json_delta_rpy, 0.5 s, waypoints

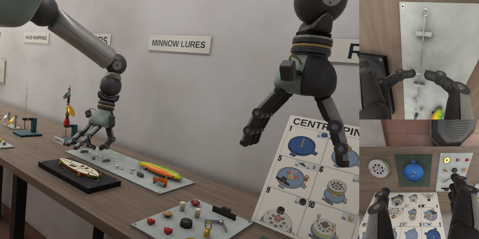R 374 -454 238, 0 0 -100, 0 100 0, 126, tips 0 -75 145, 23 74 147, 0 74 147, -23 74 147. L 583 251 36, -14 1 -99, 99 -8 -14, 16, tips 0 19 129, 23 -102 130, 0 -14 131, -23 -102 130. Base. Camera -149 -572 324, 83 55 -13, 56 -82 13

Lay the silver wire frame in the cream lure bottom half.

{"right": {"position": {"x": -0.1, "y": 0.0, "z": 0.0}, "rotation": {"roll": -0.1, "pitch": -0.1, "yaw": 0.0}}, "left": {"position": {"x": -0.3, "y": 0.2, "z": -20.0}, "rotation": {"roll": 0.1, "pitch": 0.1, "yaw": 0.5}, "grip": 0.10, "thumb": {"thumb_x": 0.0, "thumb_y": -3.0, "thumb_z": -0.3}, "index": {"index_x": 0.0, "index_y": 0.1, "index_z": 0.2}, "middle": {"middle_x": 0.0, "middle_y": 0.0, "middle_z": 0.1}, "ring": {"ring_x": 0.0, "ring_y": 0.1, "ring_z": 0.2}}}
